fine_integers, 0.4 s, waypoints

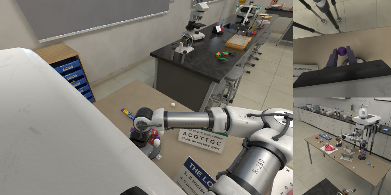R 340 240 101, -34 -4 -94, -11 99 0, 28. Base. Head 44 43. Camera 230 57 660, 53 51 -68, 69 -72 0
33991,23970,10104,1512,-27863,270,2807,0,0,0,7653,7499

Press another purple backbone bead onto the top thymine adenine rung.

37945,27898,17783,5550,-27383,1014,2538,0,11,2,7647,7499
